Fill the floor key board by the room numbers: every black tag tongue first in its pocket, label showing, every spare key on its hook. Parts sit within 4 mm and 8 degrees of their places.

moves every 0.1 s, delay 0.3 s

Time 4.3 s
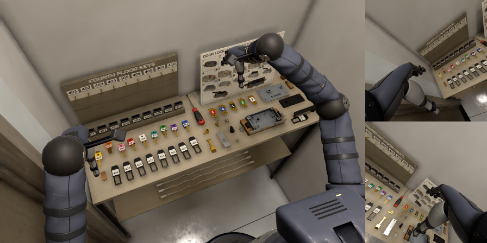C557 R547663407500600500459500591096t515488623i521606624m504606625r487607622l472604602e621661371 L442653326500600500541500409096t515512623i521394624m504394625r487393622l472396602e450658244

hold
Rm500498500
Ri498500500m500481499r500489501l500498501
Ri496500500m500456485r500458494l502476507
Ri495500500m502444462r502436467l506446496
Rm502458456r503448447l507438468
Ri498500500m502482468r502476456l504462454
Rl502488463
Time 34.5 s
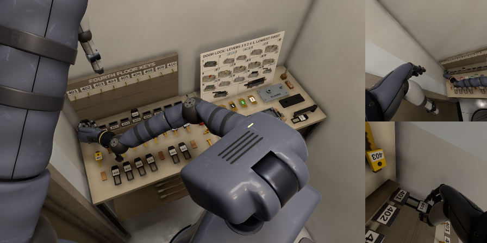C557 R403729396463527589407498462016t515526624i515569625m506545562r490543556l478542550e514681378 L458572334500600500572500431096t515512623i521394624m504394625r487393622l472396602e456574257

hold
hold
Rt502511498i501490498
Rt500504499i500496499
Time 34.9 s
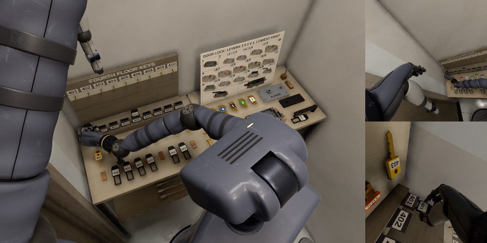C557 R403736396463527589407498462016t515526624i515569625m506545562r490543556l478542550e513684375 L458572334500600500572500431096t515512623i521394624m504394625r487393622l472396602e456574257

Rt500499500i500501500
Rt500498500i500502500
Rt500497500i500503500
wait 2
Rt500498500i501500500m500499505r500498504l501498504
R500500498m500499506r500499504l500499503
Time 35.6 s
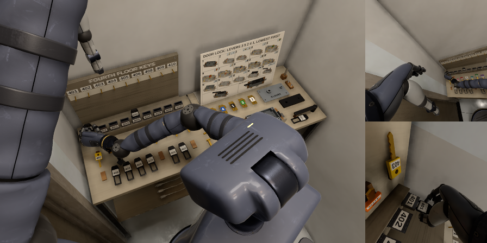C557 R403736396463527589407498462021t515523624i515572625m506545562r490543556l478542550e513684376 L458572334500600500572500431096t515512623i521394624m504394625r487393622l472396602e456574257

R504499490499500500500i500500501m500500506r500498507l501498506
R509498481498500499500t500499500i499500500m500500506r500499504l500499503
R512499479491501497500m500500505r500500504l501498503
R513500481483501494500m500500502r500500502l501499503e507490514
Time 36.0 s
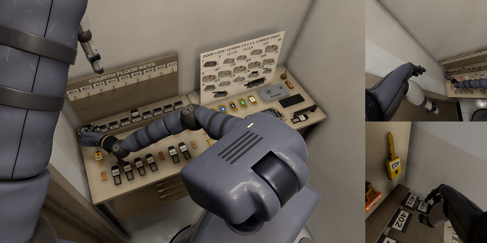C557 R404736394463527589407498462022t515521624i516573625m506544568r490542560l478540554e514684376 L458572334500600500572500431096t515512623i521394624m504394625r487393622l472396602e456574257

R513500484479500491500m500500502r500500502l501500502e507484517
R514502486477500490500m500500502r500500502e509484517
R515503485475501490500l500500501e508485515
R515504484475501490500r500499501l500500501
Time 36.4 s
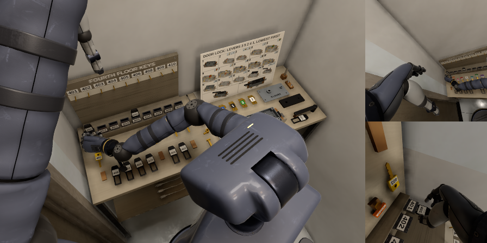C557 R409736385467548581407497463023t515521624i515573625m506544572r490541564l479539558e517681381 L458572334500600500572500431096t515512623i521394624m504394625r487393622l472396602e456574257

R516505483475500490500r500499501
R517506483475500490500
R518506482475501490500
R518507483475501490500
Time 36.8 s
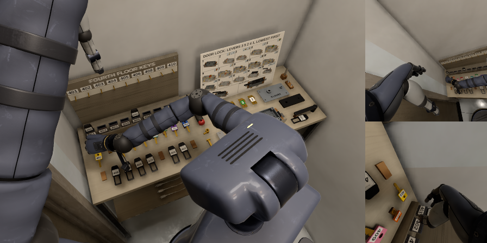C557 R416739378476578558406497465022t515521624i515573625m506544574r490540566l479539559e520675387 L458572334500600500572500431096t515512623i521394624m504394625r487393622l472396602e456574257

R517508482475500490500
R517509483475500489500
R517509483475501489500
R517509483475501490500
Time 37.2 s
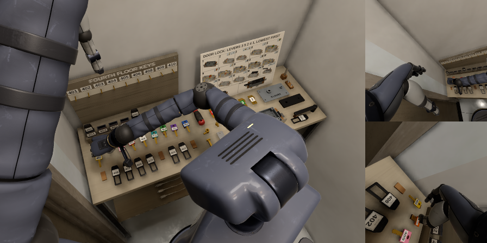C557 R424743369488596526406498466022t515521624i515573625m506544574r490540566l479539559e524672390 L458572334500600500572500431096t515512623i521394624m504394625r487393622l472396602e456574257

R517508484477501491500
R515508486480500492500e507515498
R510506489485500494500e504511497
R506503493490500496500
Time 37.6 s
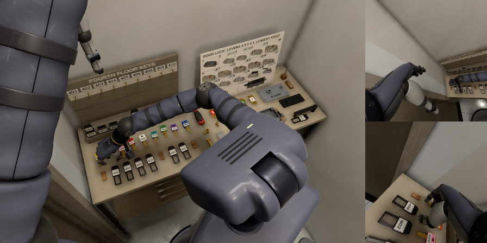C557 R432747360502600491405499468022t515521624i515573625m506544574r490540566l479539559e527676391 L458572334500600500572500431096t515512623i521394624m504394625r487393622l472396602e456574257

R503501496
hold
hold
hold
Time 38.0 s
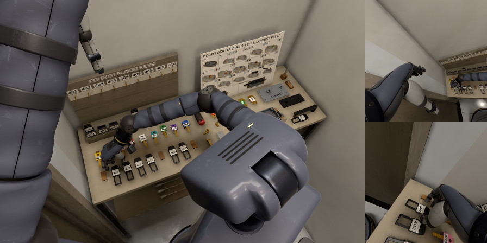C557 R435748356508597476405500468022t515521624i515573625m506544574r490540566l479539559e528679390 L458572334500600500572500431096t515512623i521394624m504394625r487393622l472396602e456574257

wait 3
R494511501
R490522502500501500500
R492524501
R496519501
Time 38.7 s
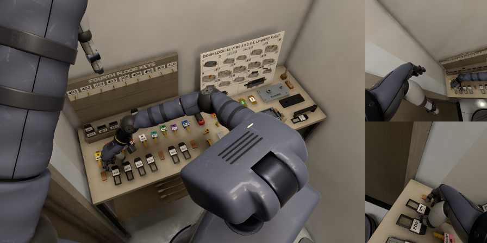C557 R434750357508597476405500468022t515521624i515573625m506544574r490540566l479539559e527680389 L458572334500600500572500431096t515512623i521394624m504394625r487393622l472396602e456574257

R499511500500500500500
hold
hold
hold
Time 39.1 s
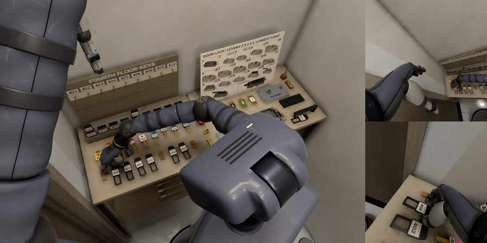C557 R432758357508597475405500468023t515521624i515573625m506544574r490540566l479539559e524686384 L457572334500600500572500431096t515512623i521394624m504394625r487393622l472396602e456574257

hold
Rt500505500i500495500
hold
hold
Rt500501500
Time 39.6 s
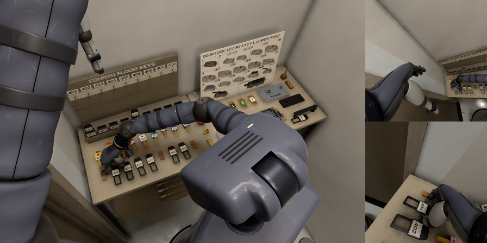C557 R432758357508597475405500468023t515521624i515573625m506544574r490540566l479539559e524685384 L458572334500600500572500431096t515512623i521394624m504394625r487393622l472396602e456574257

Rt500505499i501495499r500500499
Rt501510498i502489498m500500497r500500497l501501498
R500497500t501514496i502486496
R501487501m500500497r500500497l501500497
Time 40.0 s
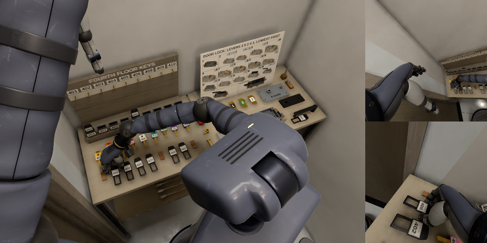C557 R432758357508597475405500468018t515524624i515569625m506544574r490540566l479539559e524685384 L458572334500600500572500431096t515512623i521394624m504394625r487393622l472396602e456574257

R503477504503500501500t501510498i501491498m500500497r500500497l500500498
R511473513509499504500t500506499i500495499m500500497l500500498e514473523
R520475523516499506500t500507499i500494499m500500497r500500497l500500498e522466529
R527479531521500507500t501508498i501492498m500500497l501501498
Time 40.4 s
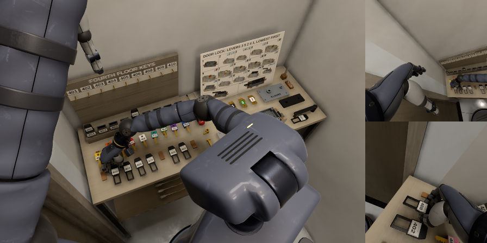C557 R432753358508597477405500468016t515525624i515568625m507544570r490540562l479539556e526682387 L458572334500600500572500431096t515512623i521394624m504394625r487393622l472396602e456574257

R530481533523500508500t501510498i502490498m500500497r500501497l501501498
R530482534523499509500t501512498i502489498m500500497l500501498
R530483534523499509500t501513497i502488497m500500497r500501498l500500498
R530484534524499509500t501514497i501486497m500501498r500501498l500501498
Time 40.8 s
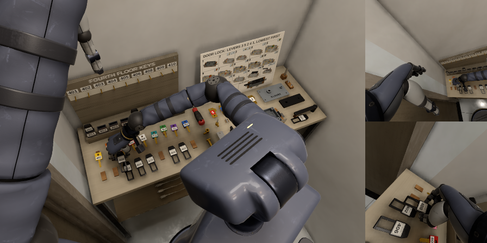C557 R442744371498600506405500468016t515525624i515568625m507544566r490540559l479540554e538669399 L458572334500600500572500431096t515512623i521394624m504394625r487393622l472396602e456574257

R530484535524499509500m500501498
R529484535524499509500i502486496r500501499l500501499
R529484536525499509500r499501499
R529485536525500509500
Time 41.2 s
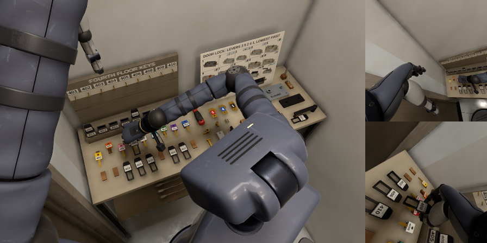C557 R455736386484591539406498466016t515525624i515568625m507545563r490541557l479541551e556667404 L458572334500600500572500431096t515512623i521394624m504394625r487393622l472396602e456574257

R530485536524500509500
R530485536524499509500e541501496
R527487536525499509500
R520492536524500509500
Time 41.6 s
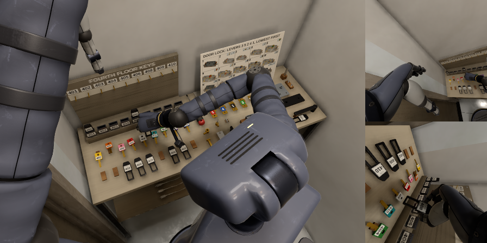C557 R468729403474569568406498465016t515525624i516568625m507545563r490542556l478542551e574669404 L458572334500600500572500431096t515512623i521394624m504394625r487393622l472396602e456574257

R512496535522500508500
R502501528518499506500
R496504519513499505500t501512497i501489497r500501500
R495503509t501508499i500493499
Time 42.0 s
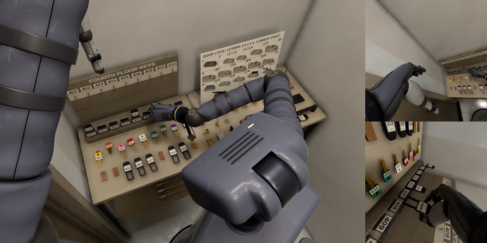C557 R477723418467538586407499464016t515525624i516568625m507545563r489542556l478542551e587671401 L458571334500600500572500431096t515512623i521394624m504394625r487393622l472396602e456574257

R498500503t501506499i500495499m500500501
R500499499501500500500m500500502r500500501l500500501
Ri501493499
Rl501499501
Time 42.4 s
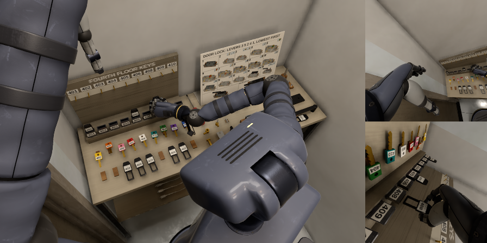C557 R475724424464526590407499463017t516525624i515569625m507545563r490543556l478542551e586674400 L458572334500600500572500431096t515512623i521394624m504394625r487393622l472396602e456574257

R500502500
R499507501499500500500
R499511501498500500500
R500516500
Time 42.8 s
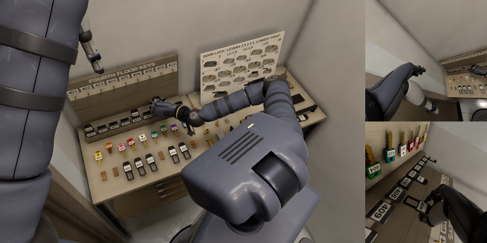C557 R476724424464526590407500463017t516525624i515569626m507545564r490543557l478541552e586674400 L458572334500600500572500431096t515512623i521394624m504394625r487393622l472396602e456574257

R501519500
R501519500e495508498
R500516500e495505499
R500510500
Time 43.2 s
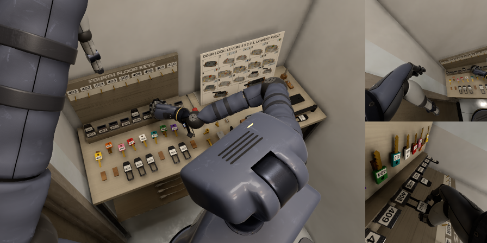C557 R476731424464527589407499463017t516525624i515569626m507545564r490543557l479541552e585678399 L458572334500600500572500431096t515512623i521394624m504394625r487393622l472396602e456574257

hold
hold
Rt500505499r500500501
Rt500503499i500497499
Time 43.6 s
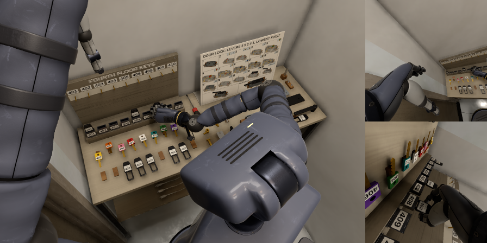C557 R476735424464527589407499463017t516525624i515569626m507545564r490543557l479541552e584679399 L458572334500600500572500431096t515512623i521394624m504394625r487393622l472396602e456574257

Rt500499500i500501500r500500499
Rt500499500i500502500r500500499
Rt500497500i500503500
Rt500496500i500504500
Rt500497500
Rm500499505r500500502l500499504
Rm500499507r500497504l500499503
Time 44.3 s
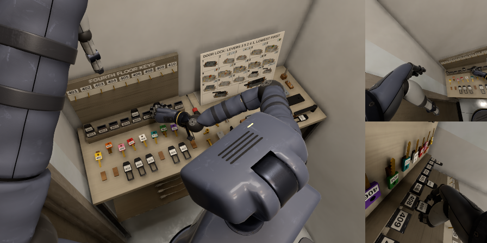C557 R476735424464527589407499463021t516522624i515571626m507545564r490542557l479541552e584679399 L458572334500600500572500431096t515512623i521394624m504394625r487393622l472396602e456574257

R503499494i500499500m500499507r500498506
R507499484m500500505l500500502
R510499478494500498500r500500504
R510499478486500494500
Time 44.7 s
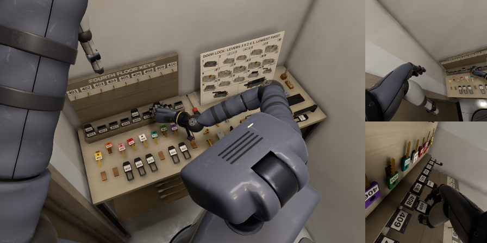C557 R476735424464527589407499463024t515520624i515574626m507544570r490541560l478540555e584679399 L458572334500600500572500431096t515512623i521394624m504394625r487393622l472396602e456574257

R509500481480500491500r500500502l500500502
R508502483477500490500
R508503483476499490500r500500501
R509503482476499490500m499500501l501500501e499475507
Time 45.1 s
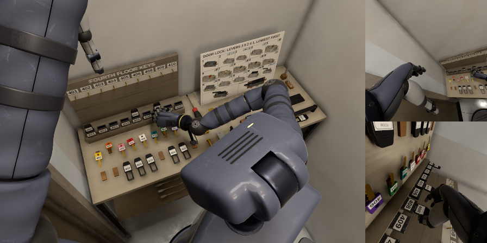C557 R479735415466541585407499463023t515520624i515573626m507544573r490540565l478540557e587675399 L458572334500600500572500431096t515512623i521394624m504394625r487393622l472396602e456574257

R509505480475500490500
R510506480475501489500
R510507479475500489500l500499501
R510508479475500490500
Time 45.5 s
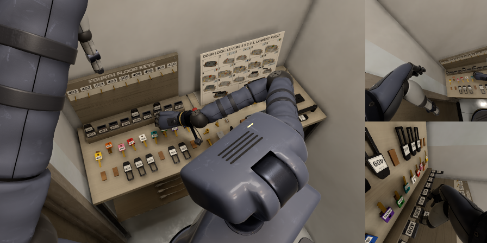C557 R483738406473572565407499463023t515520624i515573626m506544574r490540566l478540559e588666402 L458572334500600500572500431096t515512623i521394624m504394625r487393622l472396602e456574257

R509508481477500490500
R508507482479500491500
R508506484480500492500e475471506
R507506486482500492500e478476504 Le500501500
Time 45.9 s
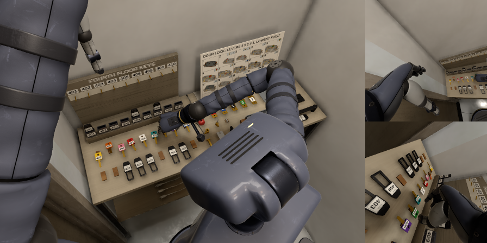C557 R488742396486593534407499463023t515520624i515573626m506544574r490540566l478539559e584656405 L458572334500600500572500431096t515512623i521394624m504394625r487393622l472396602e456574257

R506505489485501493500e488492502
R506506488485501493500
R507506486484500493500
R508507484482500492500
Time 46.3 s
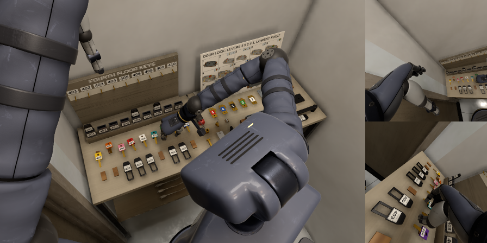C557 R491745389496600508407500463023t515520624i515573626m506544574r490540566l478539560e576648406 L458572334500600500572500431096t515512623i521394624m504394625r487393622l472396602e456574257

R507506486483500493500
R504504490488500496500
R502502495494500498500
hold
